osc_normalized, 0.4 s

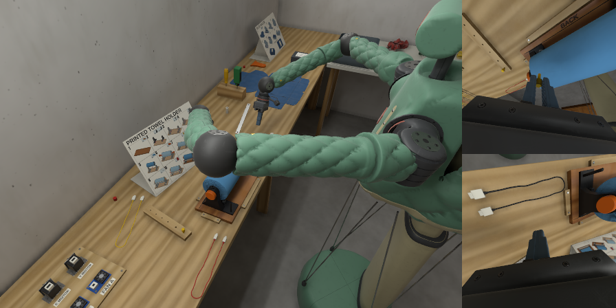R 712 -275 123, 0 42 -91, -1 91 42, 0. L 768 208 216, -23 25 -94, -73 -69 -1, 12. Base. Camera 272 1005 1098, 32 -67 -67, -90 -43 -1

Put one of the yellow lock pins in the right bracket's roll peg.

[0.000, 0.000, 0.000, 0.000, 0.000, 0.000, 1.00, -0.131, -0.567, 0.089, -0.005, -0.001, -0.425, 1.00, 0.000, 0.000, 0.000]
